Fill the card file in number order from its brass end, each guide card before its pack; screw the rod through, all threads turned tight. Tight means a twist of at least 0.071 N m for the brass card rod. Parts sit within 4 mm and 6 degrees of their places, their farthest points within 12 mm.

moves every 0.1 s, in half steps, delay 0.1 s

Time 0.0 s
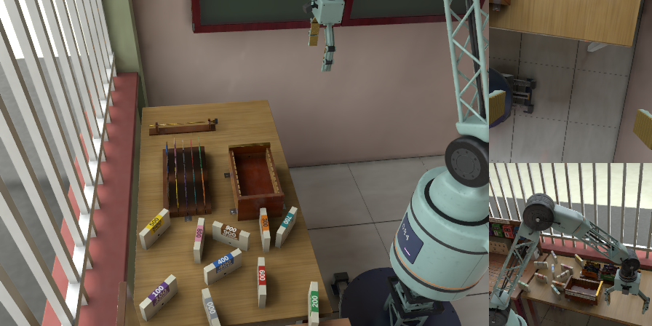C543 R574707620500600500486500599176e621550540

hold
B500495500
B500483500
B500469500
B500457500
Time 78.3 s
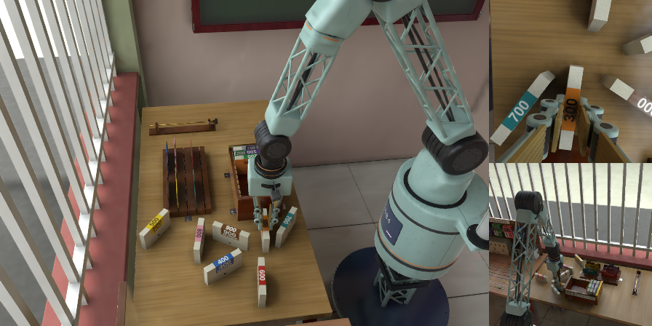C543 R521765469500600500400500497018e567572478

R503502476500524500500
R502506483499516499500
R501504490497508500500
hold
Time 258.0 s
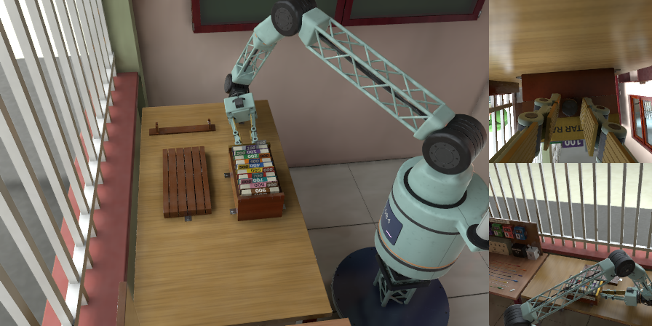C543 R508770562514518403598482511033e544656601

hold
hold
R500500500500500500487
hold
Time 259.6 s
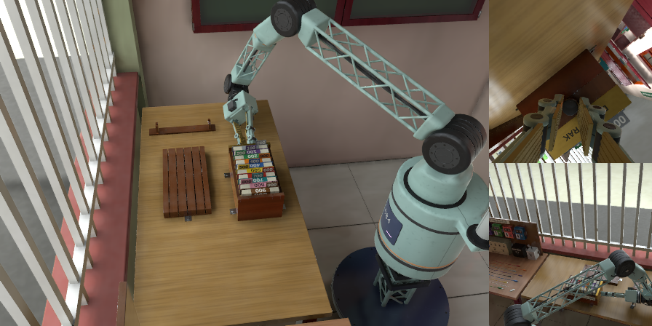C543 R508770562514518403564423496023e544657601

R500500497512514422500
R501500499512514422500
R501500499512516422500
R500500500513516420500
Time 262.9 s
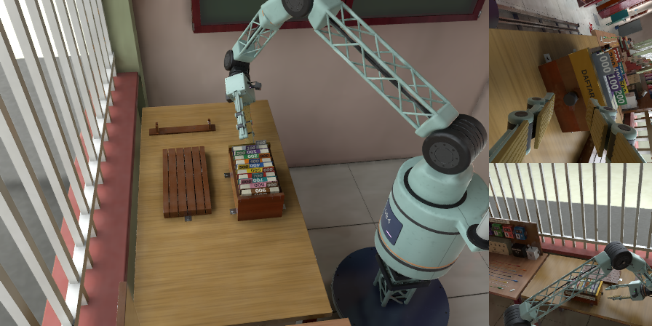C543 R506763573512546412469417453050e552633597

R499466507526474543500
R499470507525472541500
R500468508525472538500
R498470509520476532500
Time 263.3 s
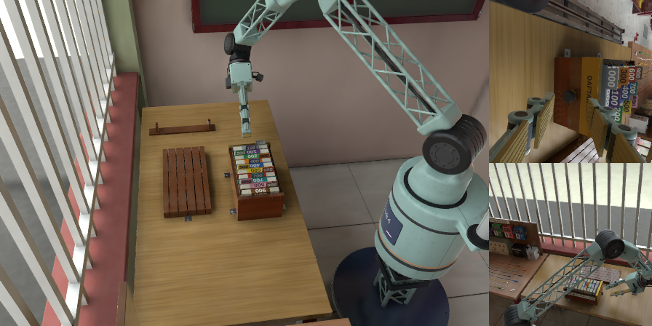C543 R506757575511562422503422438050e556619589

R499470507515482522500
R499484504509490511500
hold
hold
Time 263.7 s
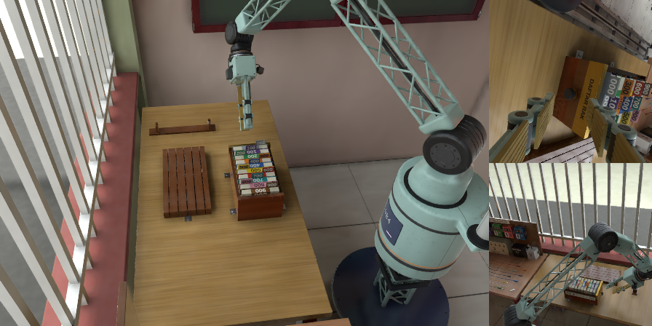C543 R506752576509571430521430432050e560607582

hold
hold
hold
hold
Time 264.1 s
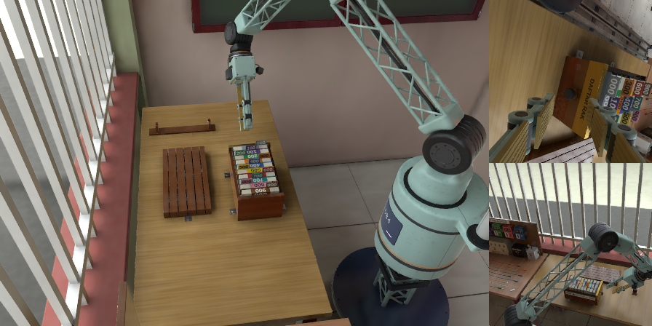C543 R506752576510571430520430432050e560608582

hold
hold
hold
hold
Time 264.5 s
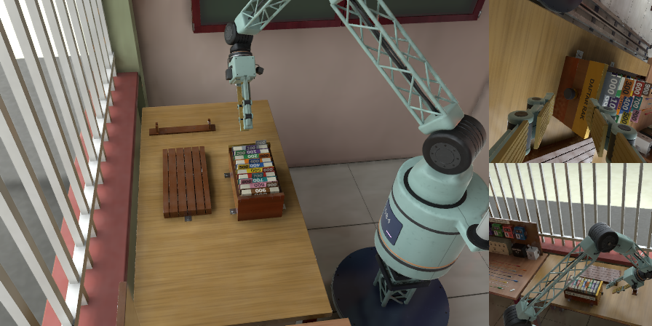C543 R506752576510570430520429432050e560608582

done
